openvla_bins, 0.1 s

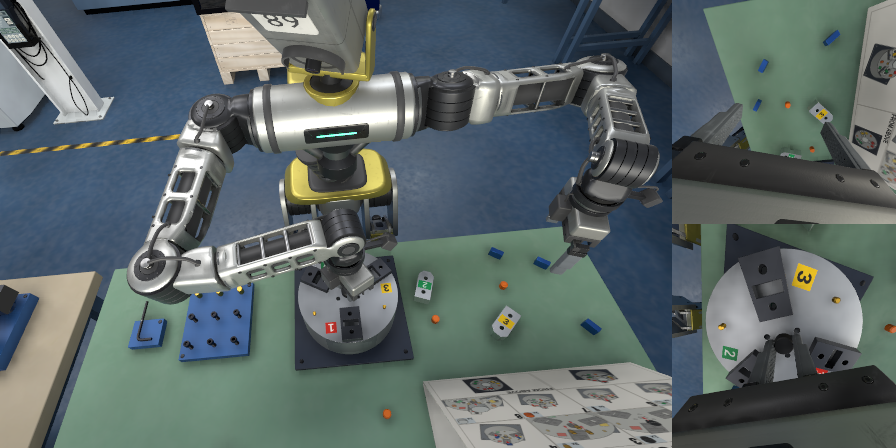R 23 135 703, 6 58 81, 56 65 -51, 25. L 424 34 656, 6 58 81, -28 79 -55, 110. Base. Camera 757, -6 -58 -81

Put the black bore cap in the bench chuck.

128 128 128 128 128 128 0 128 128 128 128 128 128 255 128 128 128
